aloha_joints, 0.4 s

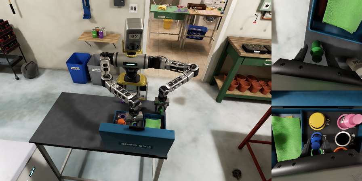R joints 87 -12 -90 42 -102 77 -139, 576 91 86, 25 6 -97, 24 -97 0, 33. L joints 109 69 -125 126 -94 73 56, 342 279 48, 0 0 -100, 1 -100 0, 59. Torso joints 380. Base. Camera 1285 140 1040, -76 -5 -65, -10 99 4
[1.909, 1.200, -2.176, 2.191, -1.639, 1.267, 0.973, 0.53, 1.516, -0.204, -1.573, 0.733, -1.784, 1.337, -2.422, 0.30, 0.380, 0.000, 0.000, 0.000]

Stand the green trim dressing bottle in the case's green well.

[1.909, 1.200, -2.176, 2.191, -1.638, 1.267, 0.973, 0.46, 1.512, -0.209, -1.574, 0.725, -1.784, 1.332, -2.432, 0.26, 0.380, 0.000, 0.000, 0.000]
